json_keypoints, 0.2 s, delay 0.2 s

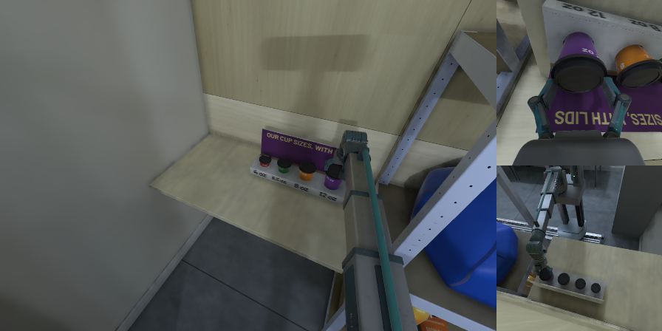R 861 182 137, 37 8 -93, -22 98 0, 78. Camera 30 208 783, 68 34 -65, 45 -89 0
{"arm": {"points": [816.3, 171.7, 248.1, 871.6, 133.8, 137.1, 850.1, 229.3, 137.0]}}

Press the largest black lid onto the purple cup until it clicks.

{"arm": {"points": [816.9, 171.2, 238.6, 870.8, 138.6, 127.6, 851.7, 223.4, 127.5]}}
